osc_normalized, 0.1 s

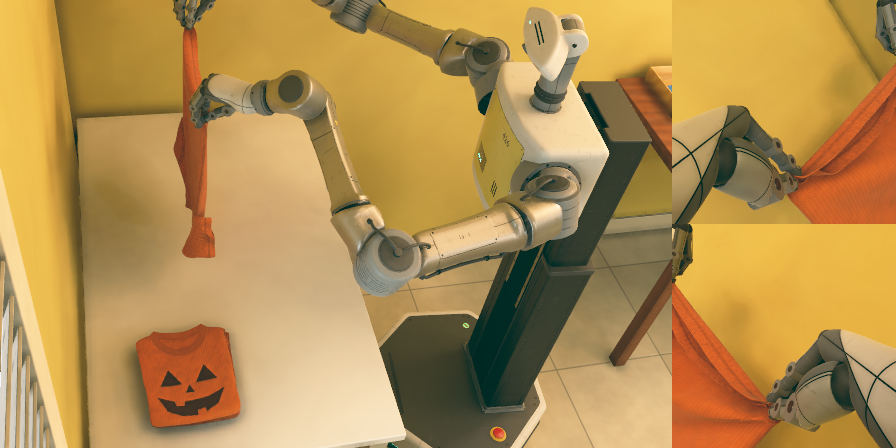R 793 -312 1304, 38 27 -88, 73 50 47, 0, tips 17 43 135, 26 54 136, 9 55 136, -11 51 132. L 767 12 1305, 42 -20 -88, -80 38 -47, 0, tips 18 -47 133, 28 -57 136, 3 -51 135, -12 -50 131. Base. Camera 811 1280 2365, -18 -66 -72, -98 14 12

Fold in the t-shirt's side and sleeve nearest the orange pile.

[0.000, 0.000, 0.000, 0.000, 0.000, 0.000, 0.99, 0.000, 0.000, 0.000, 0.000, 0.000, 0.000, 0.000, 0.000, 0.000, 0.000, 0.000, 0.000, 0.000, 0.000, 0.000, 0.000, 0.000, 0.000, 1.00, 0.000, 0.000, 0.000, 0.000, 0.000, 0.000, 0.000, 0.000, 0.000, 0.000, 0.000, 0.000, 0.000, 0.000, 0.000]
